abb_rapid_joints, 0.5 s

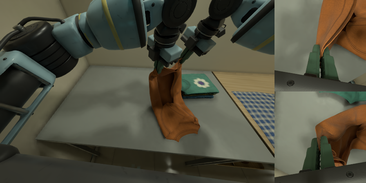R joints 131 32 -82 78 97 -88 -80, 626 -161 1024, 19 23 -96, -76 -58 -29, 4. L joints 131 3 -78 79 87 -101 22, 534 -44 1025, 20 0 -98, -79 -60 -16, 5. Torso joints 355. Base. Head 6 49. Camera 209 8 1253, 66 7 -75, 10 -99 0
T_ROB_R: MoveAbsJ [130.9,32.5,-82.1,78.5,96.8,-87.7,-80.2], vmax, fine, tool0;
T_ROB_R: g_MoveTo 4.0;
T_ROB_L: MoveAbsJ [131.1,3.1,-78.4,78.7,86.7,-100.9,21.9], vmax, fine, tool0;
T_ROB_L: g_MoveTo 4.6;
Set_torso [354.7];
Set_base [0.0,0.0,0.0];
Set_head [5.8,48.8];

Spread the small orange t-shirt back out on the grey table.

T_ROB_R: MoveAbsJ [130.3,20.8,-82.3,65.6,95.5,-88.9,-94.2], vmax, fine, tool0;
T_ROB_R: g_MoveTo 2.8;
T_ROB_L: MoveAbsJ [129.1,8.1,-77.2,81.3,88.8,-101.7,33.0], vmax, fine, tool0;
T_ROB_L: g_MoveTo 0.0;
Set_torso [355.5];
Set_base [0.2,0.0,0.0];
